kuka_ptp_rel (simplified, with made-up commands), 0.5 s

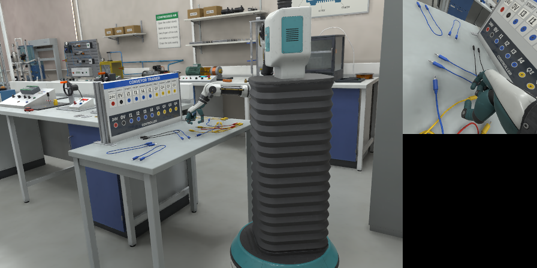R joints -4 24 102 30 -60 -3, 427 -326 828, -1 7 -100, 99 13 0, 16, tips 17 25 106, 17 69 107, 6 44 74, -10 41 66, -22 39 60. Torso joints 432. Base. Camera 424 1598 1256, -1 -97 -25, -100 3 -6

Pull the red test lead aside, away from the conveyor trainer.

PTP_REL {A1 0.05, A2 0.07, A3 0.02, A4 0.06, A5 -0.06, A6 0.03}
GRIP(16.0)
